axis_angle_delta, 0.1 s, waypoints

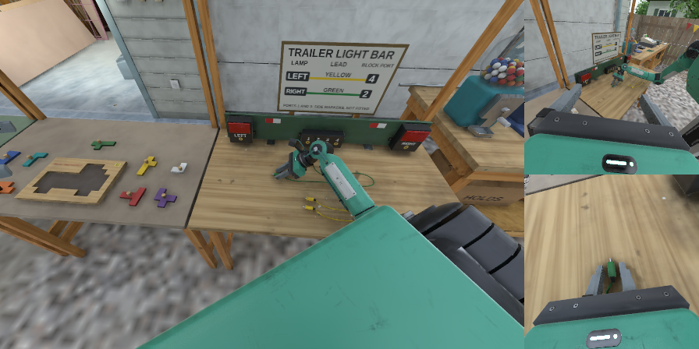R 568 -355 16, 39 59 -70, 83 -55 -1, 28. L 554 241 432, 9 -97 -23, -99 -8 -9, 110. Base. Camera 122 -36 662, 56 -30 -77, -47 -88 0

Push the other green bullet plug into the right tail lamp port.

right position: 0.0 0.0 -0.1; rotation: -0.62 0.31 0.72 0.2; gripper: 0.0
left position: 0.0 0.0 0.0; rotation: 0.22 -0.97 -0.05 0.1
base: 0.0 0.0 0.0
